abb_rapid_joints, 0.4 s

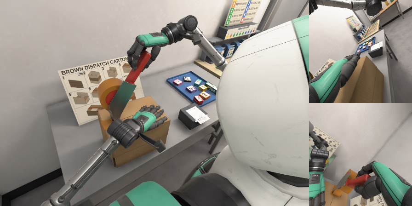R joints 71 38 -38 101 106 -69 -25, 473 -18 421, 6 48 -87, 16 86 49, 16, tips 15 29 125, 24 59 125, 5 60 125, -10 43 56, -22 41 51. L joints 44 50 -55 137 49 -55 15, 362 -9 192, 16 -23 -96, -48 83 -28, 29, tips 55 -104 74, 27 -142 100, 4 -154 102, -18 -145 97, -40 -123 85. Torso joints 281. Base. Camera 48 226 692, 59 -46 -66, -56 -82 7
T_ROB_R: MoveAbsJ [71.2,37.7,-38.5,100.7,106.1,-68.7,-25.0], vmax, fine, tool0;
T_ROB_R: g_MoveTo 15.9;
T_ROB_R: Set_thumb [14.6,28.6,124.6];
T_ROB_R: Set_index [24.2,59.0,125.1];
T_ROB_R: Set_middle [4.8,60.1,124.7];
T_ROB_R: Set_ring [-9.7,43.1,55.6];
T_ROB_R: Set_little [-22.3,41.5,50.6];
T_ROB_L: MoveAbsJ [43.7,49.6,-54.9,137.0,49.1,-54.9,15.2], vmax, fine, tool0;
T_ROB_L: g_MoveTo 28.9;
T_ROB_L: Set_thumb [55.2,-103.7,74.3];
T_ROB_L: Set_index [26.6,-141.5,99.5];
T_ROB_L: Set_middle [4.5,-153.5,101.9];
T_ROB_L: Set_ring [-17.7,-145.4,97.1];
T_ROB_L: Set_little [-39.5,-123.0,84.9];
Set_torso [281.4];
Set_base [0.0,0.0,0.0];

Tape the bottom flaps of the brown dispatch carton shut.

T_ROB_R: MoveAbsJ [69.9,38.7,-37.5,101.3,106.9,-68.5,-25.9], vmax, fine, tool0;
T_ROB_R: g_MoveTo 1.1;
T_ROB_R: Set_thumb [18.6,64.2,108.8];
T_ROB_R: Set_index [21.3,44.1,119.8];
T_ROB_R: Set_middle [4.9,45.9,118.3];
T_ROB_R: Set_ring [-10.1,43.0,56.0];
T_ROB_R: Set_little [-22.1,41.5,50.5];
T_ROB_L: MoveAbsJ [37.6,50.6,-58.0,134.8,42.7,-48.7,13.8], vmax, fine, tool0;
T_ROB_L: g_MoveTo 29.3;
T_ROB_L: Set_thumb [54.9,-103.5,74.8];
T_ROB_L: Set_index [27.0,-144.5,95.3];
T_ROB_L: Set_middle [4.6,-153.5,101.9];
T_ROB_L: Set_ring [-17.8,-144.8,97.9];
T_ROB_L: Set_little [-39.9,-122.8,85.3];
Set_base [0.0,0.1,0.0];
